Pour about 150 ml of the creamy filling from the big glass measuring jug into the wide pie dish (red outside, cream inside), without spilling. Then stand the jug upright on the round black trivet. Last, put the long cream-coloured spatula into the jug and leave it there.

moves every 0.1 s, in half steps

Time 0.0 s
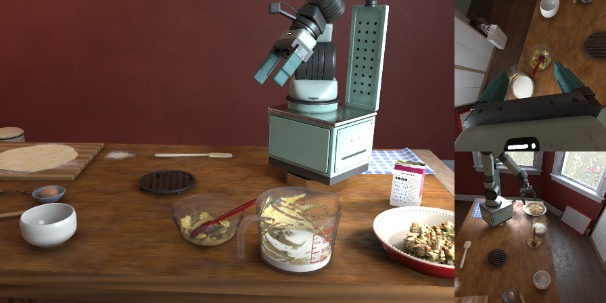C519 R519546510440574469466512593094e563453593

hold
R493506485497506494500
R482516461491516486500
R472524440487528476500
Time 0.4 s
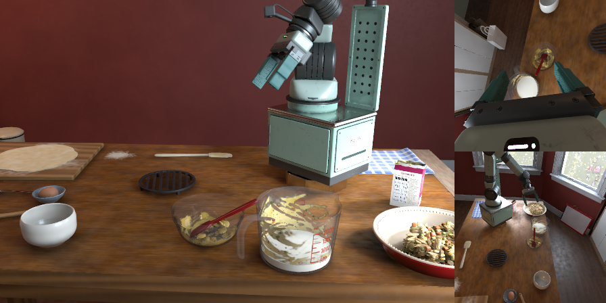C519 R517548504443577471475518595094e562454588

R466532423482538469500
R463536414481544468500
R461540410481548465500
R461540413482550464500
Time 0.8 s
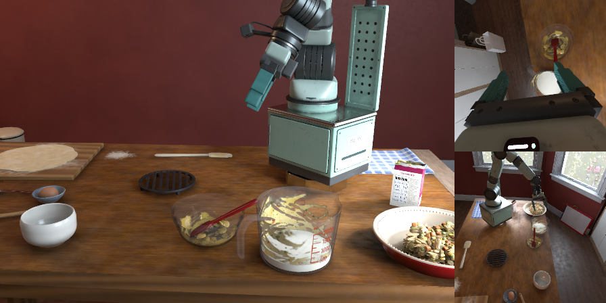C519 R510555488453585476509531595094e555458566

R463540414484552465500
R466538420487554468500
R470538427489554471500
R473538430492556470500
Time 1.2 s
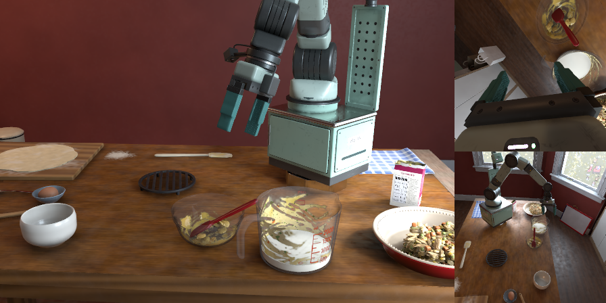C519 R502564470468593484554532578094e545468546

R473538435494556472500
R475538440495556470500
R479538447498556473500
R481538454499560475500
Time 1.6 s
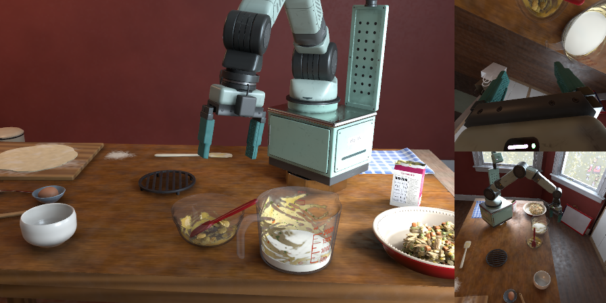C519 R497572457484598492588518545094e535483531

R485536461502558477500
R489538468505560477500
R494538475508560477500
R495536485511560480500
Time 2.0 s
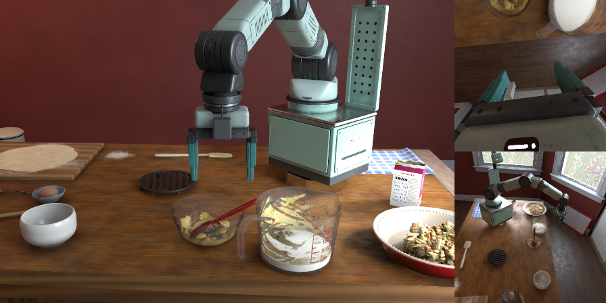C519 R494582449502600501600498495094e528500520

R500536494514560480500
R507536504515558481500
R512538514518560484500
R516536524521558484500
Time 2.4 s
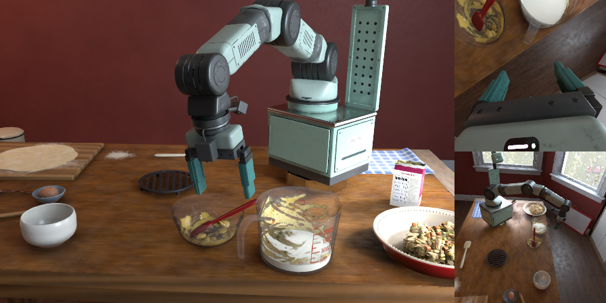C519 R496590451518598510587489451094e524513515

R518536531522556485500
R522540535525556488500
R526544536528556488500
R526548533525548488500
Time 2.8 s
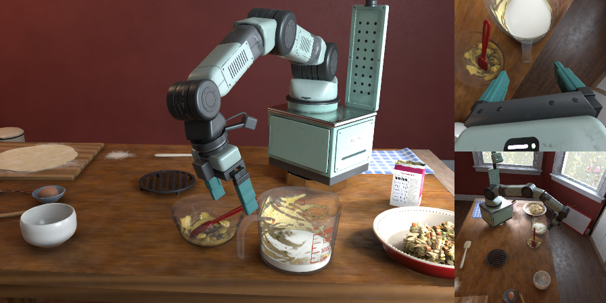C519 R501599458533593518557495418094e521518515

R525548529518536493500
R517538519511522497500
R507516507506508500500
hold
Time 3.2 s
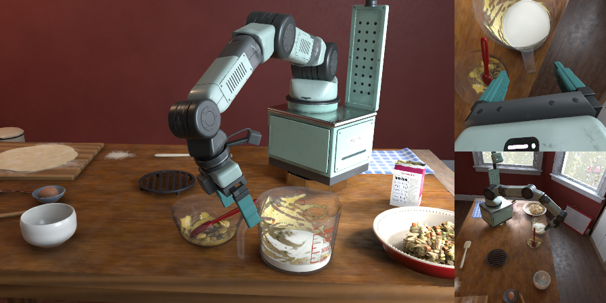C519 R504605462538590520546500411094e521520514

hold
R501502501
R510520504
R519540507
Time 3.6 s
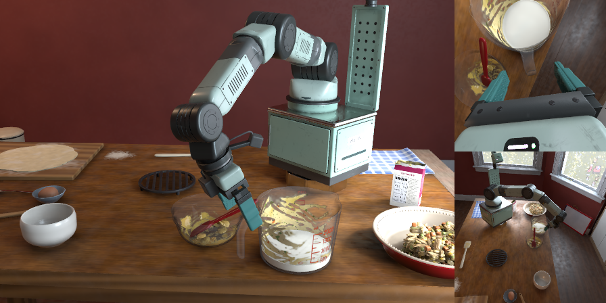C519 R505608462538591520546500411094e521520514

R524560512
R529568514500500500484
R530568515
R527560512500498500468
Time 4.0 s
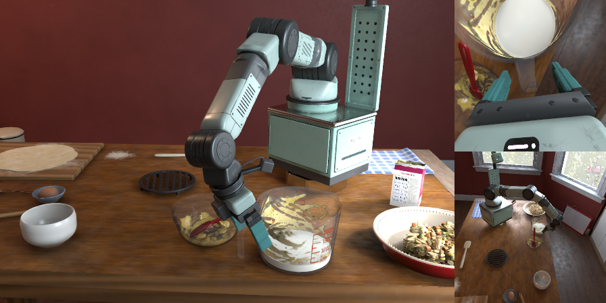C519 R511621465538590520546500411086e523523513

R519546510
R513532507
R507516504
hold
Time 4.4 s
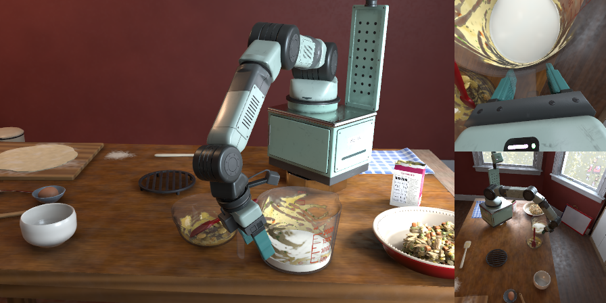C519 R514628466538590520547500412062e523526512

hold
R500500500500500500460
R500500500500500500460
R500500500500500500460
R499500499500500500460
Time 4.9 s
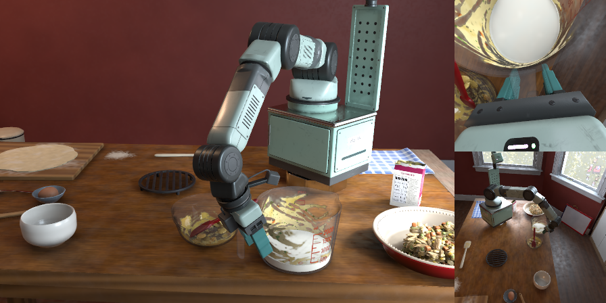C519 R514628466538590520547500412039e523526512

R499500499500500500461
hold
hold
hold
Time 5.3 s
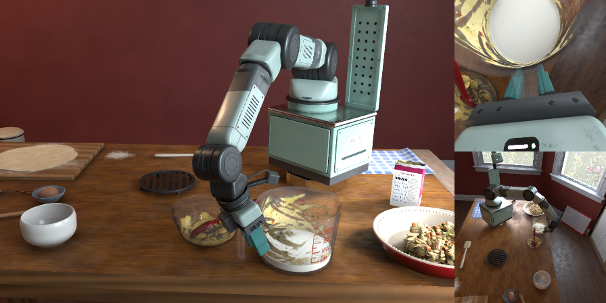C519 R514628467538590520547500412029e523526512

R500486500
R500468500
R497442497
R497418497
